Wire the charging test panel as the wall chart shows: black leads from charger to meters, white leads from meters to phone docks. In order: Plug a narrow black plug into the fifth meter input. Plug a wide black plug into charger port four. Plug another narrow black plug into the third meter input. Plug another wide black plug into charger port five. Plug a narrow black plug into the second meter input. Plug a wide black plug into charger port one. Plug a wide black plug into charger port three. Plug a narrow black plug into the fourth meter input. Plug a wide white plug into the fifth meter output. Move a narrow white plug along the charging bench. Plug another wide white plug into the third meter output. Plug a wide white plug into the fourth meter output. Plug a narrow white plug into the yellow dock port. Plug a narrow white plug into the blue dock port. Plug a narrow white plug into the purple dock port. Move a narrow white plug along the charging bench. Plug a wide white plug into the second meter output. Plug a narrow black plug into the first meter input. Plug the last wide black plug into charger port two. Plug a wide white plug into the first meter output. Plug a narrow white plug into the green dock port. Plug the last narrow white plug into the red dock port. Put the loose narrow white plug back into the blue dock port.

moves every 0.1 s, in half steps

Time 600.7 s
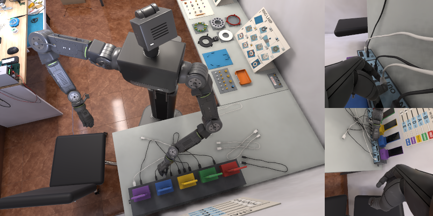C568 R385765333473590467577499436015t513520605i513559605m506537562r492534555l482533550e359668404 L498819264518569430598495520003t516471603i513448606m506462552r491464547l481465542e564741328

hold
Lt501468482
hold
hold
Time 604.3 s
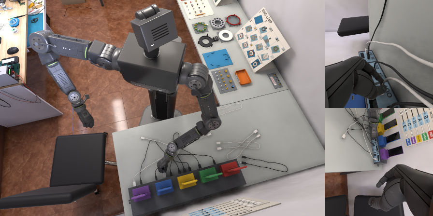C568 R385765332473590467577500436015t513520605i513559605m506537562r492534555l482533550e359669404 L498821268518567428597500524000t513470604i514454605m505463558r492467553l483467547e564744333

Lt501491497i501510496m500500497r500500498l500500498
Lt501489497i501511496r500500498l500500498
Lt501488496i502513495m500500497r500500498
Lt501487495i502514494r500499498l500499499
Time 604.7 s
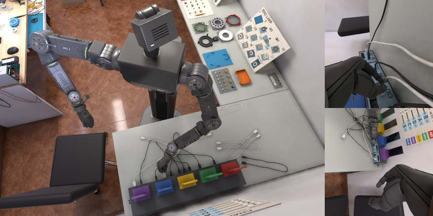C568 R385765332473590467577500436015t513520605i513559605m506537562r492534555l482533550e359669404 L497820268518567428597500524000t513469604i514454605m505463556r492467551l482467546e564744333

Lt501486494i503516493l500499499
Lt501484494i503517492
L505496495i503518492m500500499r500499499l500499499
L505496493t502483493r500499498l500499499
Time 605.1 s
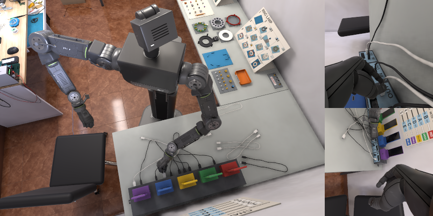C568 R385765332473590467577500436015t513520605i513559605m506537562r492534555l482533550e359669404 L497820268518567428597500524000t514469604i515454605m505463554r492465549l482466544e564744333

L506496489i503518492m500499499
L505498485t500485494i501517492m500499499l500500499
L509498482t499486495i501516493r500499499l500500499
L510500478t499487495i501515493
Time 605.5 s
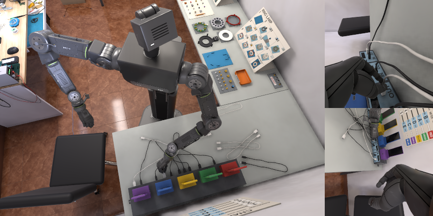C568 R385765333473590467577499436015t513520605i513559605m506537562r492534555l482533550e359669404 L497820268518567428597500524000t515469604i514454605m505462553r492465548l482465543e564744332

L511500475i501514494
L515500471t499488496i502513495
L515500471t499489496
hold
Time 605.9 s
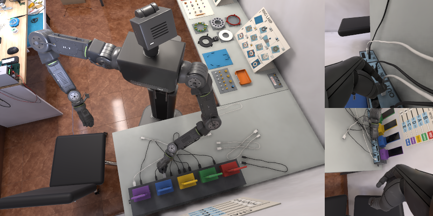C568 R385765333473590467577499436015t513520605i513559605m506537562r492534555l482533550e359668404 L498820267518568428597500524000t514469604i514454605m505462553r492464547l482465543e564743332

Li502512495
L510500478t499490497
L510500478498498498500i502511496
hold
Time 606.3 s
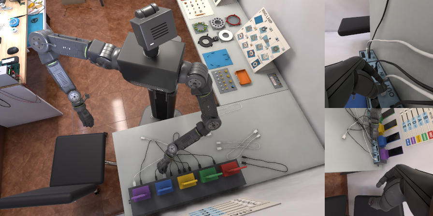C568 R385765333473590467577499436015t513520605i513559605m506537562r492534555l482533550e359668404 L497820267518568428597500524000t515469604i514454605m505462553r492464547l482465543e564743331

Li502512495
Li501511496
L509500484t498491497i501510496
L506500489t498492497
L505500493i501509497
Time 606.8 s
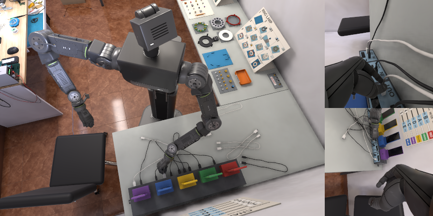C568 R385765333473590467577499436015t513520605i513559605m506537562r492534555l482533550e359668404 L497820267518567428597500524000t515469604i514454605m505462553r492464547l482465543e564743331

L502500500t498493498
L501500504t498492498
L500500508
Lt499493498i501508497
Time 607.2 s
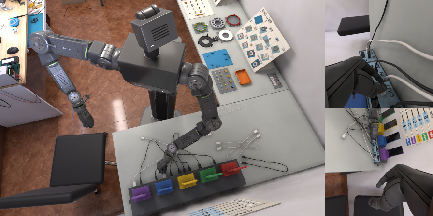C568 R385765332473590467577500436015t513520605i513559605m506537562r492534555l482533550e359669404 L497820267518567428597500525000t514469604i514454606m505462553r492464547l482465543e564743332

L499498506t499496499i501506498m500501501r500500501l501500501
Lm500501502r500501502l501501502
Lt500497499i501504499m500501503r500501503
Lt500497499m500501503l500501502
Lt500498499i500503499m500500503
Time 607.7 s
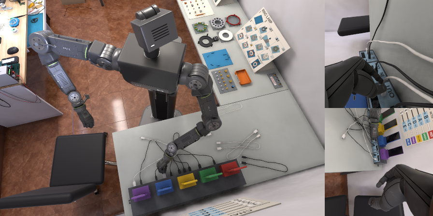C568 R385765332473590467577500436015t513520605i513559605m506537562r492534555l482533550e359669404 L497820267518567428597500525000t513469604i514455606m505463555r492465550l482466545e564744332

Lt500501500i499499500m500500503r500500502l500500501
Lt500506500i499492500m500500504r500502503l500500501
Lt500510500i499487500m500500505r500502503l500500501
Li499488500m500500502r500501503l500500501
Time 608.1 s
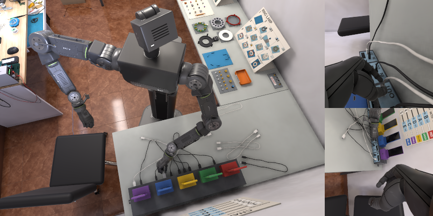C568 R385765332473590467577500436015t513520605i513559605m506537562r492534555l482533550e359669404 L497820268518567428597500524009t512476604i513446606m505463561r492467553l482466546e564744332

Lm500500502l500500501
Ll500500501
Lr500499501l500500501
Ll500501503
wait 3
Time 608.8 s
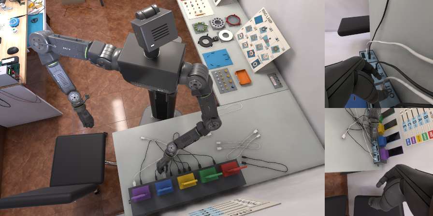C568 R385765332473590467577500436015t513520605i513559605m506537562r492534555l482533550e359669404 L497820268518567428597500525015t512480604i513441606m505463562r492466555l482467550e564744332

L501496506
L498482521
L498468541500502500500
L511458565500508500500
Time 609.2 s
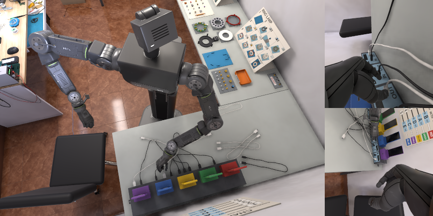C568 R385766332473590467577500436015t513520605i513559605m506537562r492534555l482533550e359669404 L496817270518567428597500524015t512480604i513441606m505463562r492466555l482467550e566743333

L532460581502518502500
L563472594504530501500
L588486597504538501500e602442543
L603496600506542501500e600438554
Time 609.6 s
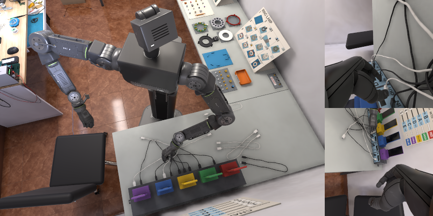C568 R385765332473590467577500436015t513520605i513559605m506537562r492534555l482533550e359669404 L506812287506568427600500507015t512480604i513441606m505463562r492466555l482467550e581736337

L607498599506544501500
L607500599506546499500
L607500601506546499500
L607502601507546497500
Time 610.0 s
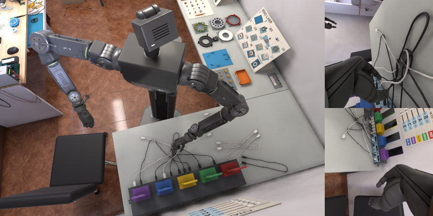C568 R385765332473590467577500436015t513520605i513559605m506537562r492534555l482533550e359669404 L521811302489570430599500485015t512480604i513441606m505463562r492466555l482467550e595724345

L609502601507546497500
L609502599508548498500
L609500601508548498500
L607500601507546497500
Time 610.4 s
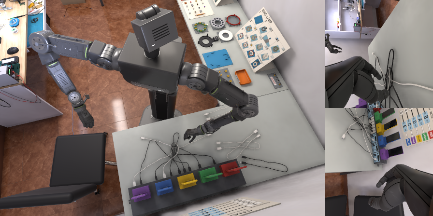C568 R385765332473590467577500436015t513520605i513559605m506537562r492534555l482533550e359669404 L541812321470573439590500456015t512480604i513441606m505463562r492466555l482467550e602711339

L610500603507546497500
L609500601507546495500
L607500599507546495500
L605500600507546495500
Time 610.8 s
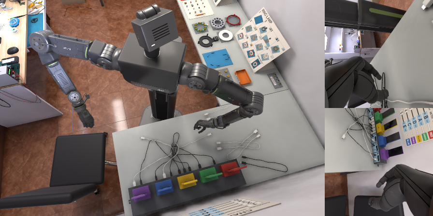C568 R385765332473590467577500436015t513520605i513559605m506537562r492534555l482533550e359669404 L556811336459576449577500436015t512480604i513441606m505463562r492466555l482467550e605704339

L605500600505546495500
L605500600505548495500
L604502596505546493500e500498502
L592514584505546493500
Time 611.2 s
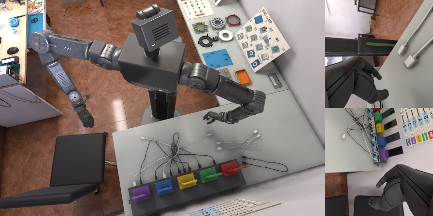C568 R385765332473590467577500436015t513520605i513559605m506537562r492534555l482533550e359669404 L573811353449578464558500418015t512480604i513441606m505463562r492466555l482467550e606702341

L576528567503544493500
L549544543503540495500
L527550521503532495500
L509540506501520496500
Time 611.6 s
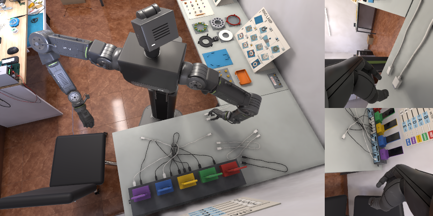C568 R385765332473590467577500436015t513520605i513559605m506537562r492534555l482533550e359669404 L583818363444580479536500407015t512480604i513441606m505463562r492466555l482467550e603708340

hold
L500508500
hold
hold
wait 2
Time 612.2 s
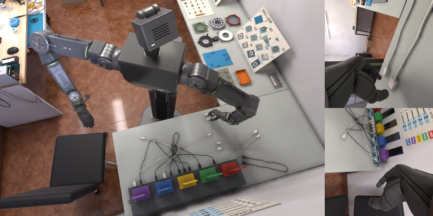C568 R385765332473590467577500436015t513520605i513559605m506537562r492534555l482533550e359669404 L583820362444581480533500406015t512480604i513441606m505463562r492466555l482467550e602711340

hold
L498500502
hold
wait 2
L502516502
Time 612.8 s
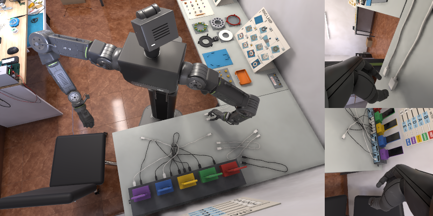C568 R385765332473590467577500436015t513520605i513559605m506537562r492534555l482533550e359669404 L583820363444581480533500406015t512480604i513441606m505463562r492466555l482467550e602711340

L504530501
L504540501502500500500
L504540501
L504528501
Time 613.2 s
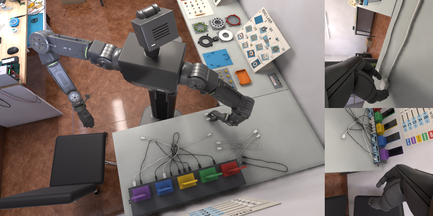C568 R385765332473590467577500436015t513520605i513559605m506537562r492534555l482533550e359669404 L584827363444581481533501406015t512480604i513441606m505463562r492466555l482467550e599717341

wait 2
Lt501501500
hold
Lt501498500i500504500
Lt501496500i501506500
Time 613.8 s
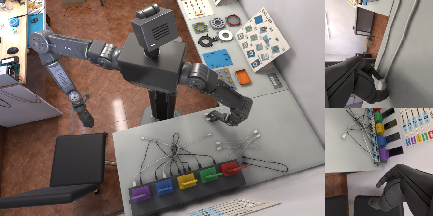C568 R385765332473590467577500436015t513520605i513559605m506537562r492534555l482533550e359669404 L584827363444581481533501406015t512480604i512442606m505463562r492466555l482467550e598719342

L500500500
L500500500t501496500i501508499
Lt501496500i501508499
hold
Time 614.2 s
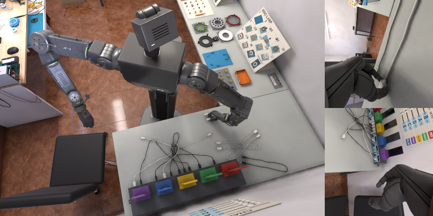C568 R385765332473590467577500436015t513520605i513559605m506537562r492534555l482533550e359669404 L584827363444581481533501406008t512476604i513448606m505463562r492466555l482467550e598719342

Lt501497500i501506500
Lt501497499i501505498
Lt501491497i502510496m500500498r500500498l501499498
Lt501486495i502514494m500500497
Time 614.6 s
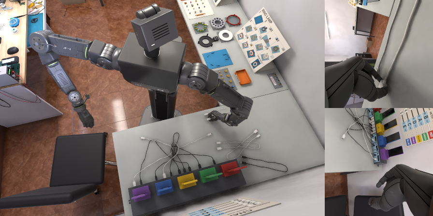C568 R385765332473590467577500436015t513520605i513559605m506537562r492534555l482533550e359669404 L584827363444581481533501406006t512475604i513450605m505463562r492466554l482467549e598719342

Lr500500497
Lt501489497i502511497m500500497l500500498
Lt501488497i502512496m500500497r500500498
Lt501490497i502511496r500500498l500500498
L498496500t501487496i502513495m500500497r500500498l500500498
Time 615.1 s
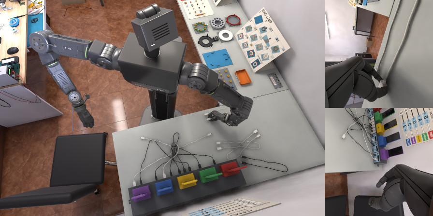C568 R385765332473590467577500436015t513520605i513559605m506537562r492534555l482533550e359669404 L584827363444581481533501406006t512474604i513450605m506463558r492466551l482467547e598719342

L495474497t501491497i501509497r499500498
L486452491500498500500t501495499i501505499m500500497r499500498l500499498
L462438471500488500500t501494499r500499498
L436440453500476500500t501492498i501507498m500499498
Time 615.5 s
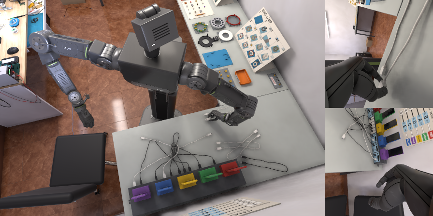C568 R386765332473590467577500436015t513520605i513559605m506537562r492534555l482533550e359669404 L582821361445581480535500406006t512475604i513449605m506463555r491466549l482466544e601712340

L412450434500464500500t501491498i501509497r500499499l500499499
L397460422500460502500t501490497i501511496r500499499
L392470415498458502500t501488497i502512496m500500499
L388474416498458502500t501487496i502513495l500500499
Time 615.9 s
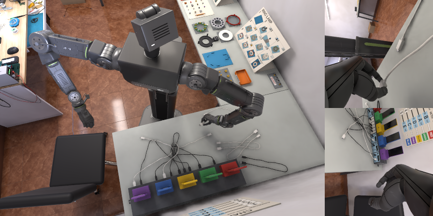C568 R385765332473590467577500436015t513520605i513559605m506537562r492534555l482533550e359669404 L566814348451581469554500416006t513475604i513450605m506462553r492465548l482465544e604703338

L387480414498458500500
L385484414500456502500r499499499
L385490414500456502500t502487496
L385494414500456502500e483532487
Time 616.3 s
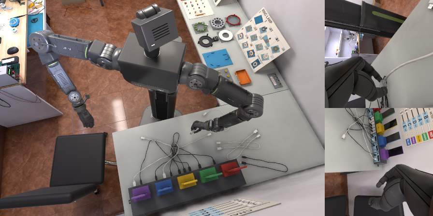C568 R385765332473590467577500436015t513520605i513559605m506537562r492534555l482533550e359669404 L547811333460581457573500432006t512474604i513450605m506462553r491464547l481465543e604704336

L387498414500456500500
L385500412498458500500
L385500414498458500500
L383500415498458500500
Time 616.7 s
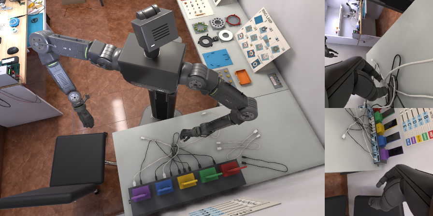C568 R385765332473590467577500436015t513520605i513559605m506537562r492534555l482533550e359669404 L528811318472581448588500452006t513474604i513450605m506462553r491464547l481465543e600713336

L383498415500456502500
L387500414500456502500
L391500413500456500500
L393504413500456500500
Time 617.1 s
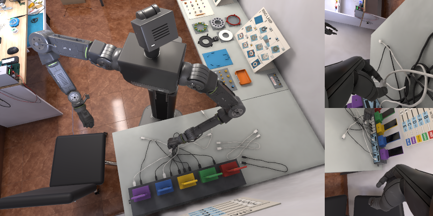C568 R385765332473590467577500436015t513520605i513559605m506537562r492534555l482533550e359669404 L508811303485581444597501475006t513474604i513450605m506462553r491464547l481465543e590731347

L393504413500458498500
L391506413498464498500
L389506412498468498500
L389508412498470500500
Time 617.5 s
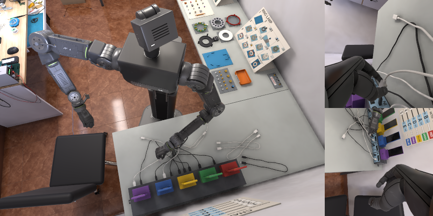C568 R385765332473590467577500436015t513520605i513559605m506537562r492534555l482533550e359669404 L490811287498581441600500496006t513474604i513450605m506462553r491464547l481465543e568748353

L398512414500470500500
L411516418500472500500
L441520426500474500500
L469526435500476500500
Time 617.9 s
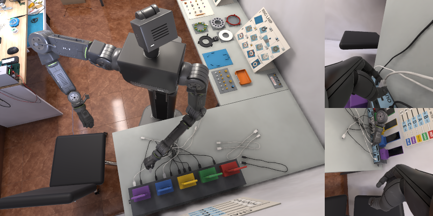C568 R385766332473590467577500436015t513520605i513559605m506537562r492534555l482533550e359669404 L474814272507581442599500513006t513474604i513450605m506462553r491464547l481465543e544754349

L495530444500478500500
L505528450500480500500
L508520468
hold
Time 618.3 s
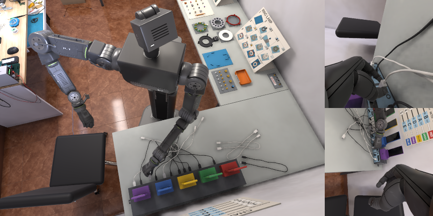C568 R385765332473590467577500436015t513520605i513559605m506537562r492534555l482533550e359668404 L474818263514581444597500524006t513474604i513450605m506462553r491464547l481465543e534753345

Lt501489497i502510497
L502500502t501493498i501505498
Lt501494498i501504499m500500501r500500501l501500501
L502500500498498500500r500501501
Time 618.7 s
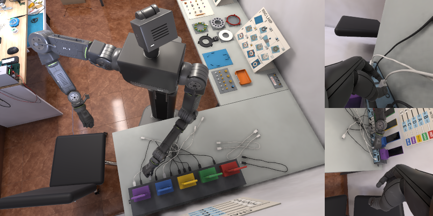C568 R385765332473590467577500436015t513520605i513559605m506537562r492534555l482533550e359669404 L474819263514581443597500525006t513474604i513449605m506462553r491464547l481465543e534753345

L499500496496496501500t500495499m500500502l501501501
L498502492494492499500i500506498r500501501
L498502490
L498504488
